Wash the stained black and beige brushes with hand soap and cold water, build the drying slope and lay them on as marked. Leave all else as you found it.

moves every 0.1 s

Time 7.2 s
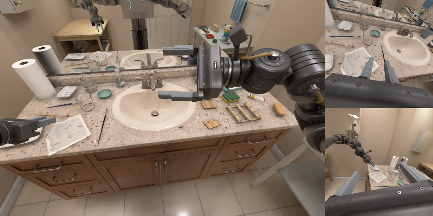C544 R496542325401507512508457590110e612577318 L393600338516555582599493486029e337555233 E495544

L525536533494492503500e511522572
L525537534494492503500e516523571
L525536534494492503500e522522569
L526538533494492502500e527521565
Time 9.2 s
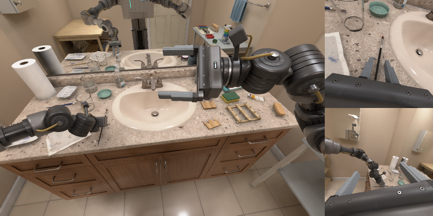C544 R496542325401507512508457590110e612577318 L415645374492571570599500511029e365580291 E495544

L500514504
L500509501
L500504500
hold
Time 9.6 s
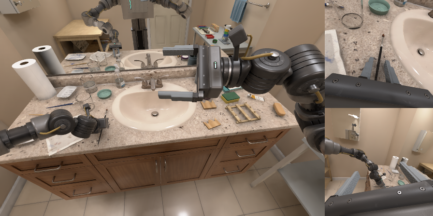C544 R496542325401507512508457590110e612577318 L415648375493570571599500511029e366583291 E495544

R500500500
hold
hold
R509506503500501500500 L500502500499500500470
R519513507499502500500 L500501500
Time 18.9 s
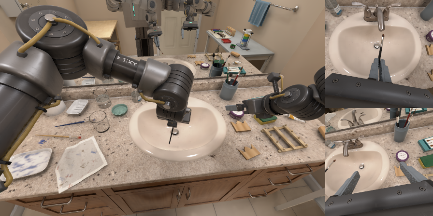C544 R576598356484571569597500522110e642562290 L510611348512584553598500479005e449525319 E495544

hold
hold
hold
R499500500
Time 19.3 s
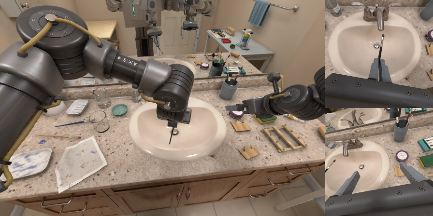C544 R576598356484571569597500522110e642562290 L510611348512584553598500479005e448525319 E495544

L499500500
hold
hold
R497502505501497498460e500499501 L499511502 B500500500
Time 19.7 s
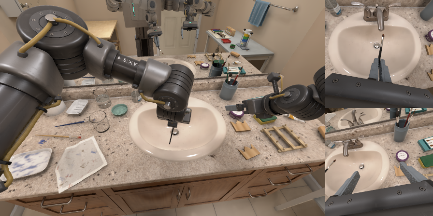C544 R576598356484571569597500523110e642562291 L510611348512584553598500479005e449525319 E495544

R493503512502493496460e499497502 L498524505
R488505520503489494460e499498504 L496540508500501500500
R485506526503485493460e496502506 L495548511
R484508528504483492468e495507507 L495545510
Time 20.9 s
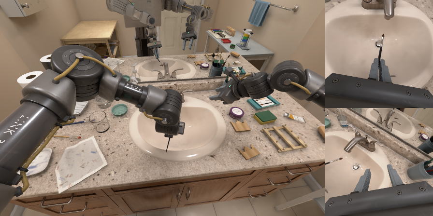C544 R558607387464569563559465573045e631569304 L508634353512584553598500478005e448543323 E495544

R484507526505483491500
R484508526505483492500
R485508527505484492500
R485508527504484491500
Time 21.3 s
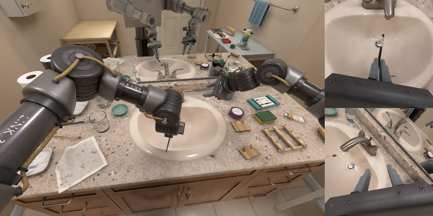C544 R551611398458570558536454581045e623570311 L508634353512584553598500478005e448543323 E495544

R485508526504483491500
R484508526504483491500
R485508526505484492500
R485508526505484492500
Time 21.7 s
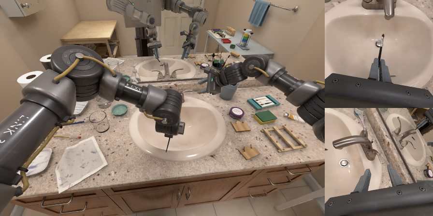C544 R545614408453572551510446584045e612568320 L508634353512584553598500478005e448543323 E495544

R485511526504485491500
R482517526503487493500e461489522
R481524524503490495500e462491519
R485527518502495497500e469498514
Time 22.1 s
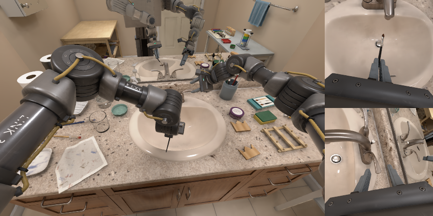C544 R538622419451574546490443581045e597564328 L508634353512584553598500478005e448543323 E495544

R490524512e478502508
R494519506e486504505
R496512504e491503502
R498507501
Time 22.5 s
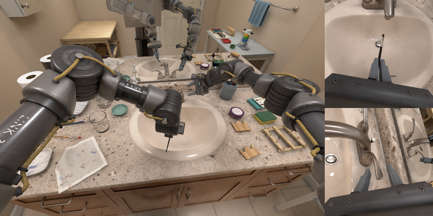C544 R535629422452574546490443581045e589565331 L508634353512584553598500478005e448543323 E495544

hold
R500500500
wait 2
R500500500500500500460
R500500500500500500460
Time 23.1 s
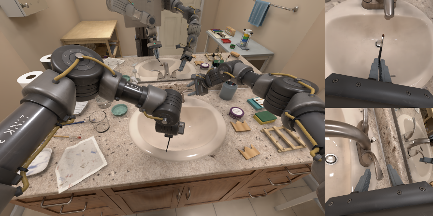C544 R535629422452574546490443581045e589566331 L508634353512584553598500478005e448543323 E495544

R500500500500500500460
R500500499500500500460
hold
R500500499
hold
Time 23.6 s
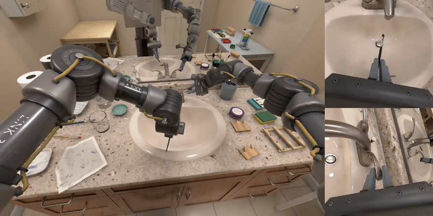C544 R535629422452574547490442581017e589566331 L508634353512584553598500478005e448543323 E495544

hold
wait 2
R500500498500503500500
R501500496500509500500e511498498
R501500494499514500500e513497496
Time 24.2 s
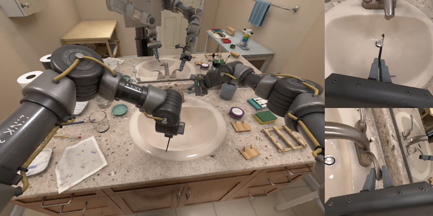C544 R536629421456574551497442581017e591566330 L508634353512584553598500478005e448543323 E495544

R501500492499516500500
R501500491499515500500
R500500491499515500500
R500500491499515500500
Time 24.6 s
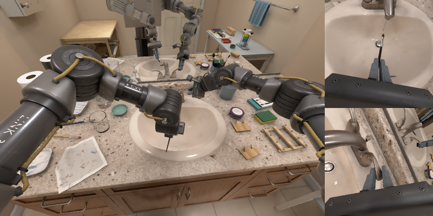C544 R536629419469574560515442580017e595566328 L508634353512584553598500478005e448543322 E495544

R499500491499515500500
R499500491499515500500 L501500502
R498500491499515500500e495506501 L502502507
R498500491499515501500e492507502 L503504514
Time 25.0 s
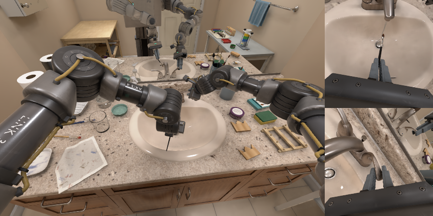C544 R536629416483573566533441574017e594568329 L508635355512584553598500478005e448543322 E495544

R497500491499515501500 L505505520
R497500491499515500500 L506505521
R496500491499515500500 L505504518
R497500493499511501500 L502502511
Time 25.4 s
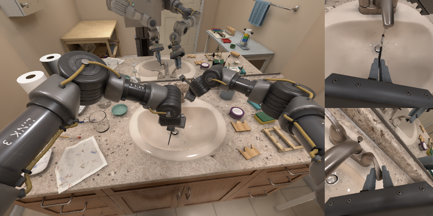C544 R535629414497573568548441565017e589569330 L510637363512584553598500478005e449546322 E495544

R497500495499505501500 L501500503
hold
L500499498
hold
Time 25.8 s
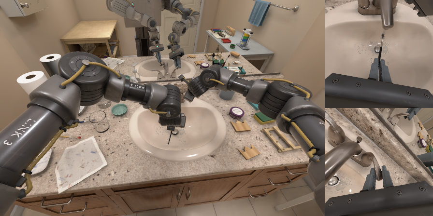C544 R535629414499573568550442564017e587569331 L510637363512584553598500478005e449546323 E495544

L500499501
L500500502
hold
hold
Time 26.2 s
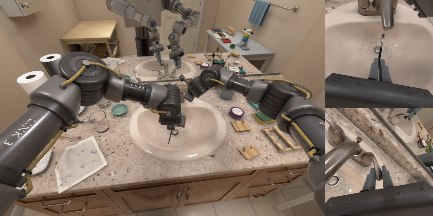C544 R535629414499573568550442564017e587569331 L510637364512584553598500478005e449547323 E495544

hold
hold
hold
L500499499
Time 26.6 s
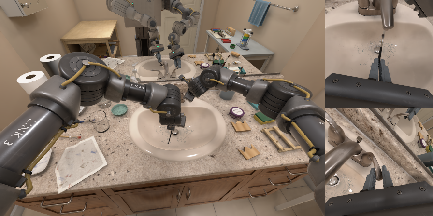C544 R535629414499573568550442564017e587569331 L510637364512584553598500478005e449547323 E495544

hold
hold
L499499499
hold
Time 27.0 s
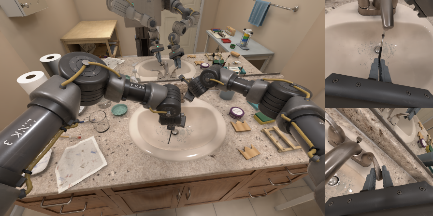C544 R535629414499573568550442564017e587569331 L510637364512584553598500478005e449547323 E495544

hold
R498500497499499500528 L498497491
L494493483
L484488481501501500500
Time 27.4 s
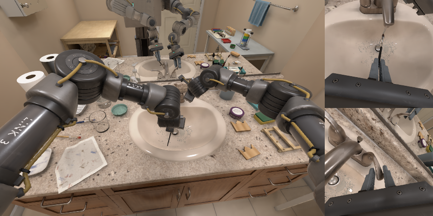C544 R534629413499574568550442564029e587569331 L509635360512584553598500478005e448545323 E495544

R499498497 L473484486501502500500
R500493496499500500500 L462483500501503500500
R499487493 L457484513501504500500e453483501
R498477489500500501500 L454484521501504500500e448484498
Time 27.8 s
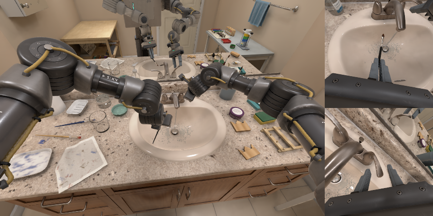C544 R534626411499574567550442565045e588568331 L493629361515583554596500473005e433539323 E495544

R494471486500500502500 L454484521501504499500e447486495
R481471490500501506500 L456484520501504499500
R465474498500501510500 L455483521501503499500
R453481505500501514500 L454484521501503499500
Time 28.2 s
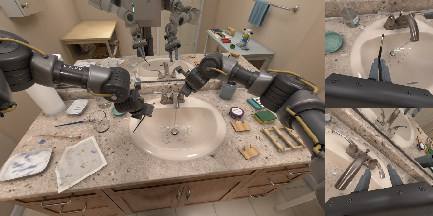C544 R525615408492573567556448564045e586564332 L475622370518582554595500469005e412534321 E495544

R447484510500501516500 L454484522502504499500
R446486511501501516500 L455484521502504500500
R447486511501501516500 L457484521502504500500
R447486511501501516500 L460484522501503500500
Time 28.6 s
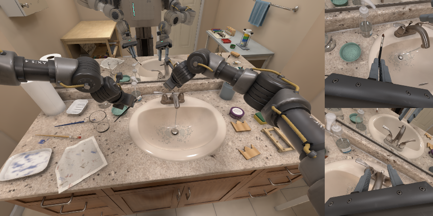C544 R503609413476569568568462563045e575564334 L457615378522580555593500463005e394532314 E495544

R447486512501501517500 L466485525501503499500e478494488
R447487512501500517500 L481491526e495497497
R448487512501500516500 L496496526
R447486511501501516500 L506499521
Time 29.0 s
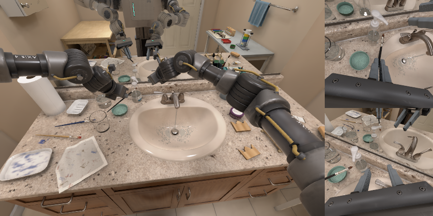C544 R481603417462562569575478562045e562566335 L450612389524580555592499461005e390531312 E495544

R448485511502501517500 L507499515
R447485511502501517500
R448485511501501516500 L501499502501500500500
R457487509501501513500
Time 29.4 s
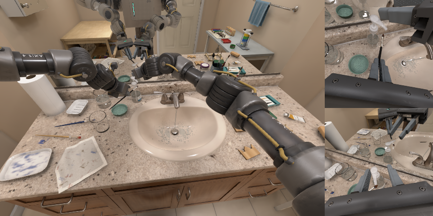C544 R462598421451552570579493561045e545566334 L451612391524580555592500461005e393532314 E495544

R469490507501501510500
R485495504
R496498501501500502500
hold
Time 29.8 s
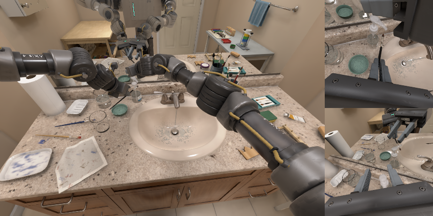C544 R453596423447547570580500560045e537566332 L452612391524580556592500461005e393532314 E495544

L500500499
hold
hold
hold
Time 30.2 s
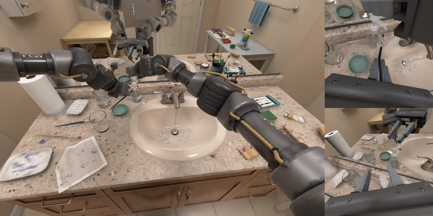C544 R454596423447547570580500560045e538566332 L451612391524580556592500461005e393532314 E495544

hold
hold
hold
hold
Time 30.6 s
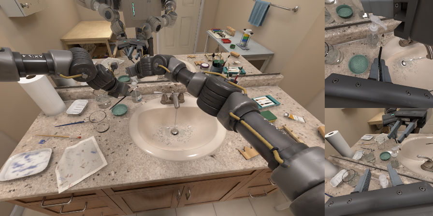C544 R453596423447547570580500560045e538566332 L451612391524580556592500461005e393532314 E495544

hold
hold
hold
hold
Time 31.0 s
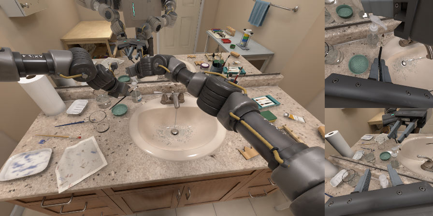C544 R454596423447547571580500560045e538566332 L451612391524580556592500461005e393532314 E495544

hold
hold
hold
hold
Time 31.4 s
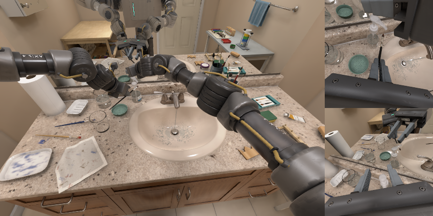C544 R454596423447547571580500560045e538566332 L451612391524580556592500461005e393532314 E495544

hold
hold
hold
hold
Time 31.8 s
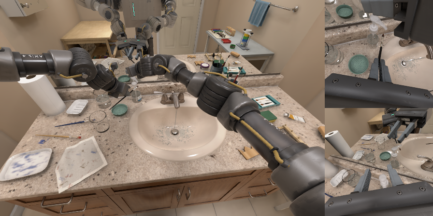C544 R454596423447547571580500560045e538566332 L451612391524580556592500461005e393532314 E495544

hold
hold
hold
hold
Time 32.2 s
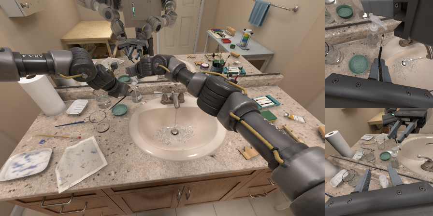C544 R454596423447547571580500560045e538566332 L451612391524580556592500461005e393532314 E495544

hold
hold
hold
hold
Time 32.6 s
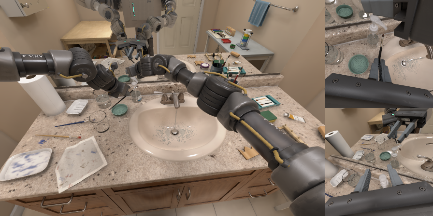C544 R454596423447547571580500560045e538566332 L451612391524580556592500461005e393532314 E495544

hold
hold
hold
hold
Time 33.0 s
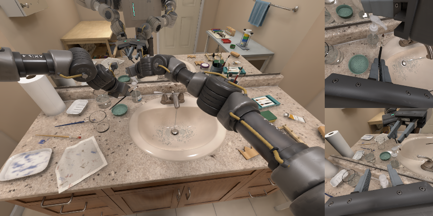C544 R454596423447547571580500560045e538566332 L451612391524580556592500461005e393532314 E495544

hold
hold
hold
hold
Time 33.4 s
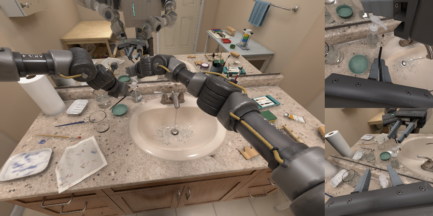C544 R454596423447547571580500560045e538566332 L451612391524580556592500461005e393532314 E495544

hold
R500502500500500500460
R500505500500500500460
R499509500500500500460
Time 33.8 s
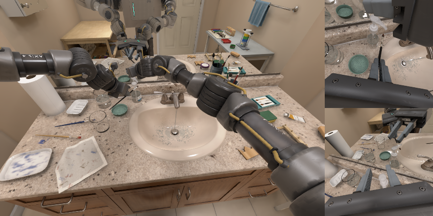C544 R454597423447547571580500560031e538567332 L451612391524580556592500461005e393532314 E495544

R499511500500500500462
R499512499
R500512499
R501511500
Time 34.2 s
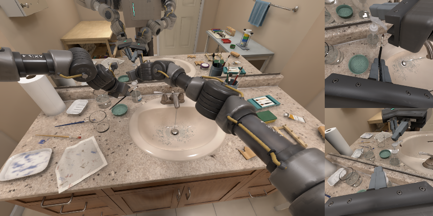C544 R453602423447547570580500560000e537569331 L451612391524580556592500461005e393532314 E495544

R501510500
R500510500
R500510500
R500512500
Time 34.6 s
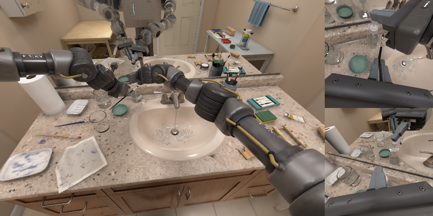C544 R453605423447546571580500560000e536571331 L451612391524580556592500461005e393532314 E495544

R500514500
R501514500
R502515501
hold
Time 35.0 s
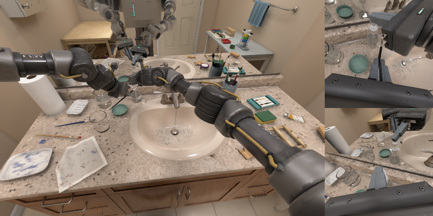C544 R453607424446545571580500560000e536573331 L451612392524580556592500461005e393532315 E495544

R501512501
R501508501
R501503501
R501495501
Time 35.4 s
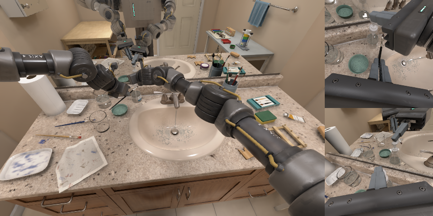C544 R453605423446545571580500560000e536573331 L451612391524580556592500461005e393532314 E495544

R501487501
R501480501
R500475500
R500478499
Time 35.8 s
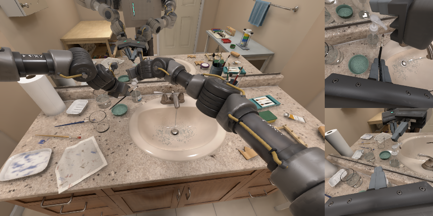C544 R453599423447547571580500560000e537568331 L451612391524580556592500461005e393532313 E495544

R500483499
R500491500
R500496500
R500500500
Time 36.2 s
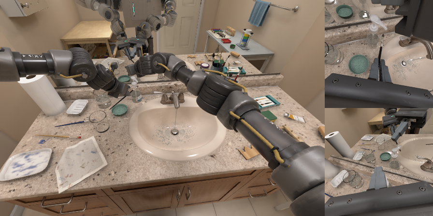C544 R453594423447547571580500560000e537565332 L451612391524580556592500461005e393532314 E495544

hold
hold
hold
hold
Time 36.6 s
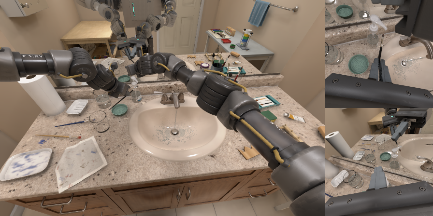C544 R453594423447547571580500560000e537565332 L451612391524580556592500461005e393532314 E495544

hold
hold
R512500501 L497500492
R525499502 L495501483499499500500
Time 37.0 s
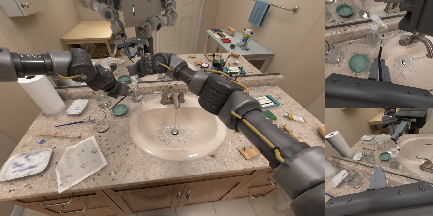C544 R456594423447547571580500560000e539565332 L451612389524580556592500461005e392532313 E495544

R542499505e541510506 L502505475495496501500
R552499506 L513511473490492502500
R561500508 L524515476487489503500
R560501508 L530516483486488503500
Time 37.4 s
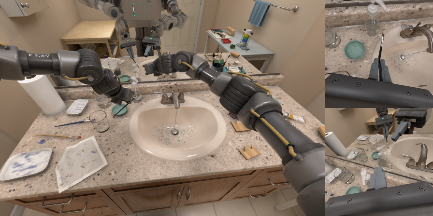C544 R477594426447547571580500560000e557569335 L456617380516587547596497472005e396531315 E495544

R559500507 L532517485486487502500
R558500507 L531517485486487502500
R558499507 L530516485486488502500
R556500506 L531516485486488502500
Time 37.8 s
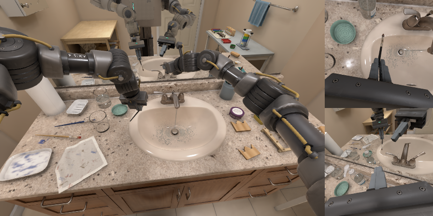C544 R498594429447547571580500560000e577569333 L468623374508594532599496488005e415533321 E495544

R546500505 L531516485486488502500
R533500504 L531517485486488502500
R517500502 L529521487487489502500
L525528490488490502500
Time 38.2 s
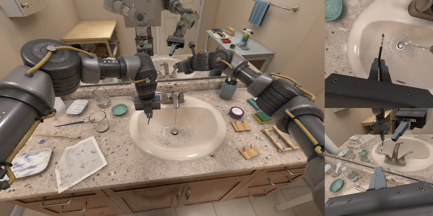C544 R513594430447547570580500560000e586569331 L482632368500599512600499508005e434540324 E495544

L515536496493493501500
L506542502
L500545506
L498543507500500500500
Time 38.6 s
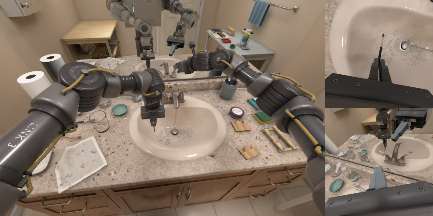C544 R513594430447547570580500560000e586569331 L484649369499600507599500513005e445553324 E495544

L499535506
L499527502
L498519492
L497514481e484501502
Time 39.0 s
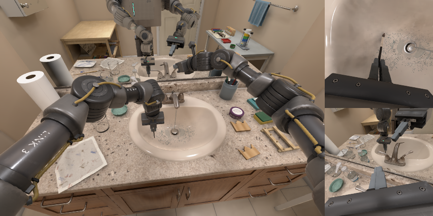C544 R513594430447547570580500560000e586569331 L483659368499600507599500512005e447562323 E495544

L500507473
L503502471
L507502480
R501500500 L508503494
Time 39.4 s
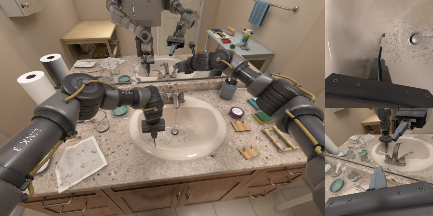C544 R513594431447547570580500560000e586569331 L486661359499600507599500512005e442561324 E495544

L505504512
L500503525
L495500527
L493497520
